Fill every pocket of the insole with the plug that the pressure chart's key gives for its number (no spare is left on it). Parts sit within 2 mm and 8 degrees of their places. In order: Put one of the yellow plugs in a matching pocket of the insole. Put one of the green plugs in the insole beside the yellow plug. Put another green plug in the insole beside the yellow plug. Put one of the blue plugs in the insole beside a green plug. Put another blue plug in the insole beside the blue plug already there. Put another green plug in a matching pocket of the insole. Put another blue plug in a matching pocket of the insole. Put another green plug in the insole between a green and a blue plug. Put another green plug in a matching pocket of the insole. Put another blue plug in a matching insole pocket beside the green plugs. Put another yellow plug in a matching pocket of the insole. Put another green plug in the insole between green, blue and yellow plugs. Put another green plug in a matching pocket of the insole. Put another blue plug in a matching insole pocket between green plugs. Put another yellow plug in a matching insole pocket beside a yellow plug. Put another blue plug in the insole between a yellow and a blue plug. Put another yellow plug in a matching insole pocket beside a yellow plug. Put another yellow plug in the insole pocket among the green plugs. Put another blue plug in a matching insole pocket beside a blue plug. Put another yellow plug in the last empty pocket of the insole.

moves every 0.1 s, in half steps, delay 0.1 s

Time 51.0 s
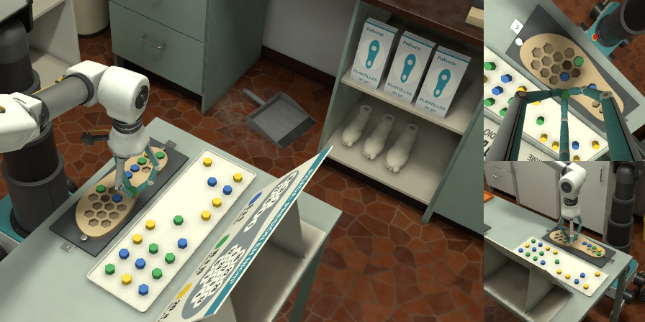C547 R458774473500600500536500593014t500488699i513508699m487508699e406667407

R457506520500524500500
R475506513501516503500
hold
hold
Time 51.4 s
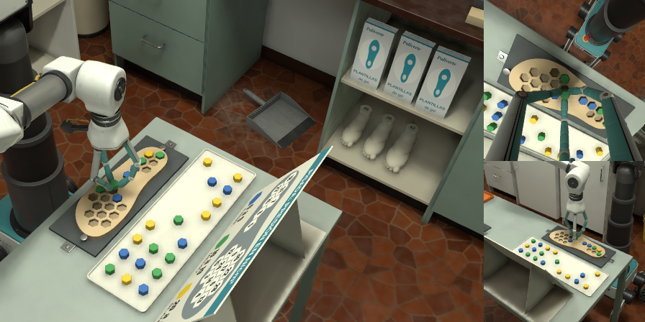C547 R449775477500600500550500587014t500488699i513508699m487508699e402670406

R501498503500500500500
hold
hold
R498506499
R498512499
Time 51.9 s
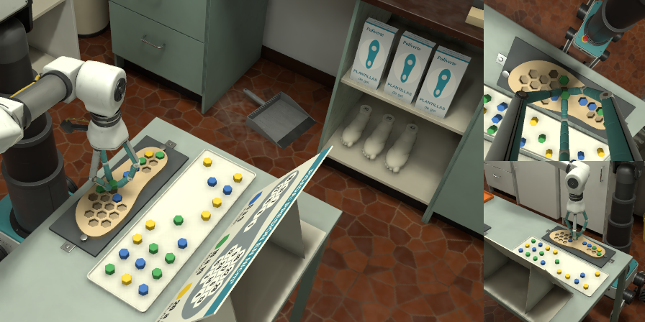C547 R449775477500600500551500586014t500488699i513508699m487508699e402671406

R498516499
R499514502
R499508502
hold
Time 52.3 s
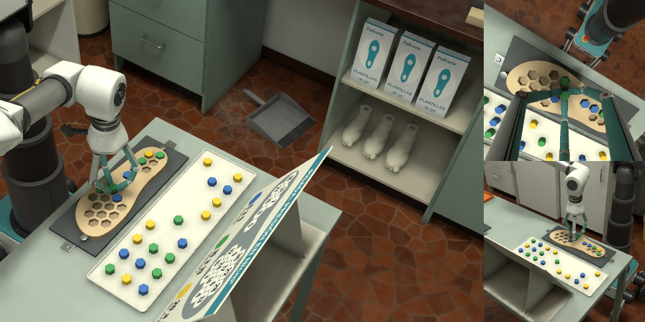C547 R449778477500600500551500586014t500488699i513508699m487508699e402672406

hold
R499500502t500505498i493496498m507496498
Rt500502499i498499499m502498499
R501500503t500499500i501500500m499500500
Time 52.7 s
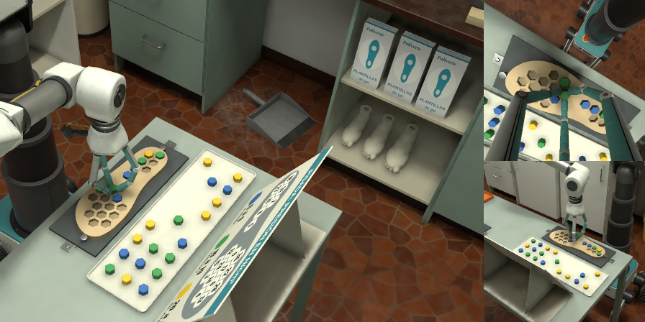C547 R448779476500600500551500586015t500488699i513508699m487508699e402672406

R501498503t500499500i501501500m499501500
R503488502498504499500t500498500i501501500m499501500
R511476498498510499500t500498500i502501500m498501500
R530476490500516500500t500493500i505503500m495503500
